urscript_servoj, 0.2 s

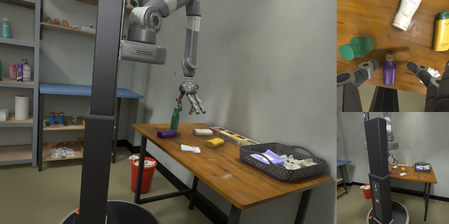R joints -38 48 -2 128 9 1 88, 387 232 922, 6 2 -100, 49 -87 2, 66, tips 0 -46 176, 30 122 159, 0 44 178, -30 124 157. Torso joints 969. Base. Camera -46 -1096 1162, 23 95 -19, 97 -21 13
servoj([-0.6688, 0.8296, -0.0372, 2.2307, 0.1512, 0.0227, 1.5367])
rq_move(144)
set_thumb([0.000, -0.046, 0.176])
set_index([0.030, 0.122, 0.159])
set_middle([0.000, 0.044, 0.178])
set_ring([-0.030, 0.124, 0.157])
set_torso([0.969])
set_base([0.000, 0.000, 0.0000])

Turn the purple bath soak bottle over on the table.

servoj([-0.6863, 0.9464, -0.0576, 2.0502, 0.0516, 0.3936, 1.4365])
rq_move(142)
set_index([0.030, 0.125, 0.156])
set_base([0.000, 0.000, -0.0003])
